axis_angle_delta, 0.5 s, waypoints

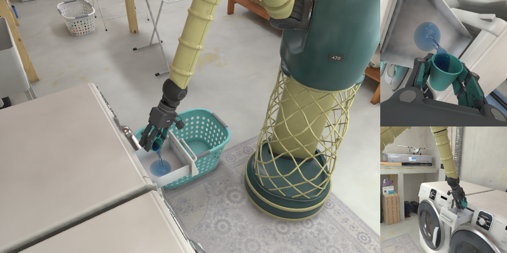R 682 -633 2, 38 -33 -86, 79 -38 49, 52. Camera 1396 -271 825, -70 -20 -69, -26 96 -2

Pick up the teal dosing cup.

position: 1.0 0.5 0.2; rotation: -0.67 0.00 0.75 20.6; gripper: 4.2
